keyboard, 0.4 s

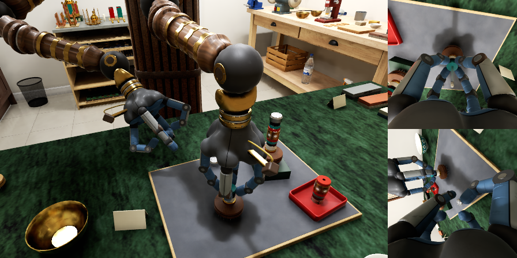R -71 405 537, 57 62 -54, 13 58 80, 15, tips 0 0 178, 35 0 132, 0 34 132, -34 0 132. L 70 429 403, 0 100 0, -31 0 -95, 24, tips 0 22 179, 22 0 179, 0 -22 179, -22 0 179. Base. Camera 527, -2 55 83, 100 3 0

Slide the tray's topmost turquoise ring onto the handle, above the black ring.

R> x1 L> d1 f5 z5 thumb 0 7 2 index 9 0 3 middle 0 -10 4 ring -10 0 3
